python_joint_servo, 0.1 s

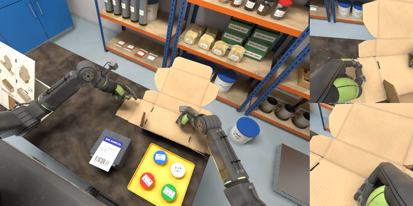R joints 45 43 -59 89 62 -47 38, 534 -145 11, -15 41 -90, 98 16 -9, 0, tips 21 44 80, 19 38 121, 6 44 74, -10 40 66, -22 39 60. L joints 25 26 -24 106 52 -84 64, 461 82 77, -27 -70 -66, -88 -9 46, 0, tips 32 -78 94, 29 -110 121, 5 -40 64, -10 -37 59, -22 -37 54. Torso joints 422. Base. Camera 100 -181 702, 55 21 -81, 45 -89 7
right.servo_j([0.792, 0.751, -1.035, 1.556, 1.085, -0.824, 0.656])
right.gripper.move(0.000)
right.move_thumb(0.021, 0.044, 0.080)
right.move_index(0.019, 0.038, 0.121)
right.move_middle(0.006, 0.044, 0.074)
right.move_ring(-0.010, 0.040, 0.066)
right.move_little(-0.022, 0.039, 0.060)
left.servo_j([0.444, 0.455, -0.417, 1.857, 0.910, -1.459, 1.121])
left.gripper.move(0.000)
left.move_thumb(0.032, -0.078, 0.094)
left.move_index(0.029, -0.110, 0.121)
left.move_middle(0.005, -0.040, 0.064)
left.move_ring(-0.010, -0.037, 0.059)
left.move_little(-0.022, -0.037, 0.054)
torso.move(0.422)
base.move(0.000, 0.000, 0.000)

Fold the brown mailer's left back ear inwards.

right.servo_j([0.784, 0.749, -1.040, 1.552, 1.082, -0.820, 0.653])
right.move_thumb(0.021, 0.044, 0.081)
right.move_index(0.018, 0.042, 0.122)
right.move_little(-0.022, 0.039, 0.061)
left.servo_j([0.363, 0.421, -0.402, 1.832, 0.736, -1.258, 1.151])
left.move_thumb(0.033, -0.078, 0.095)
left.move_index(0.030, -0.109, 0.122)
